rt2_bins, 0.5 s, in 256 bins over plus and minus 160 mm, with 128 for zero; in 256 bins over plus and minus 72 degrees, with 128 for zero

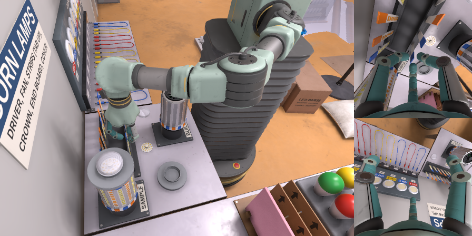R 521 -22 1239, 0 0 -100, 0 100 0, 142, tips 0 -82 147, 71 41 147, -71 41 147. L 538 415 908, 0 0 -100, -33 -94 0, 20, tips 0 18 147, 15 -9 146, -15 -9 146. Base. Camera 450 822 1449, -11 -66 -75, -99 9 7

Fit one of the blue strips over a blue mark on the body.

0 128 128 128 128 128 128 0 128 128 128 128 128 128 128 128 128 128 127 126 128 128 128 239 128 122 128 124 130 128 131 130 128 128 128 128
